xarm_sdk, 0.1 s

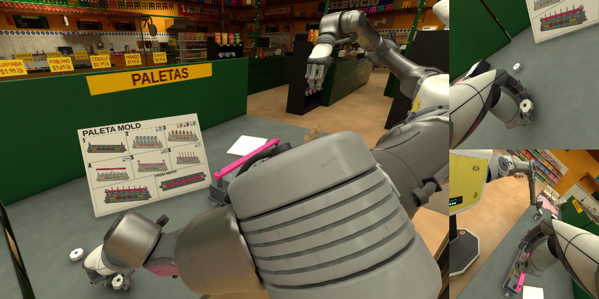R 432 -130 1171, 0 0 -100, -6 100 0, 27, tips 15 29 134, 26 72 135, 7 73 135, -11 44 71. L 541 664 816, 0 -1 -100, -94 -35 0, 31, tips 14 -26 134, 25 -74 136, 7 -72 136, -11 -44 71. Base. Camera 122 742 1328, 60 -67 -44, -75 -67 -1
right.set_servo_cartesian([431.5, -130.0, 1171.2, -179.8, -0.2, -176.8])
right.set_gripper_position(220)
right.move_thumb(15.0, 29.2, 134.4)
right.move_index(26.1, 71.8, 135.3)
right.move_middle(6.9, 72.6, 135.2)
right.move_ring(-10.7, 43.6, 71.4)
left.set_servo_cartesian([541.1, 664.1, 816.1, 179.9, -0.3, -69.8])
left.set_gripper_position(255)
left.move_thumb(14.5, -25.8, 134.2)
left.move_index(25.5, -73.9, 135.6)
left.move_middle(6.9, -72.2, 135.5)
left.move_ring(-10.8, -43.5, 71.3)
base.move(0.0, 0.0, 0.0)

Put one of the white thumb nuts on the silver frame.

right.set_gripper_position(221)
right.move_thumb(14.8, 29.2, 134.4)
right.move_index(26.1, 72.7, 135.3)
right.move_ring(-10.7, 43.7, 70.9)
left.set_servo_cartesian([541.1, 663.7, 815.2, 179.9, -0.3, -69.9])
left.set_gripper_position(95)
left.move_thumb(15.5, -29.8, 134.2)
left.move_index(25.5, -67.9, 135.6)
left.move_middle(6.9, -66.2, 135.5)
left.move_ring(-10.8, -43.5, 71.4)
base.move(-0.1, 0.1, 0.0)
